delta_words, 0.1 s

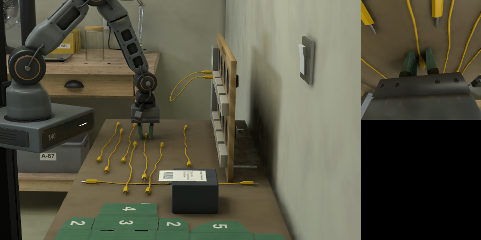R -113 556 1971, 1 100 0, -100 1 -3, 23. Base. Camera 568, 0 25 97, 100 -1 0

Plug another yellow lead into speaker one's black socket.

R down 1 close 23
